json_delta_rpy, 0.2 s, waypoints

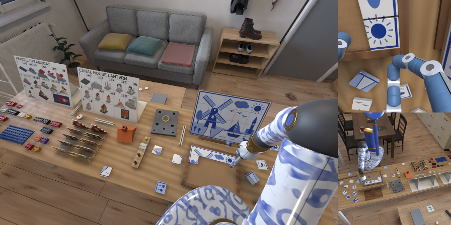R 431 108 62, 8 0 -100, 99 -9 8, 40, tips 0 -71 147, 6 2 145, -7 2 146. Base. Head 45 54. Camera -8 203 790, 42 42 -81, 71 -71 0

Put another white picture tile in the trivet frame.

{"arm": {"position": {"x": 48.6, "y": -41.9, "z": -0.3}, "rotation": {"roll": -0.5, "pitch": 1.0, "yaw": -12.0}, "grip": 0.18, "thumb": {"thumb_x": 0.0, "thumb_y": -0.8, "thumb_z": -0.1}, "index": {"index_x": -4.0, "index_y": -0.6, "index_z": -1.8}, "middle": {"middle_x": 4.5, "middle_y": -0.5, "middle_z": -1.9}}, "base": {"forward": 0.4, "left": -0.6, "turn_left": 0.0}, "head": {"pan": -0.2, "tilt": 0.0}}
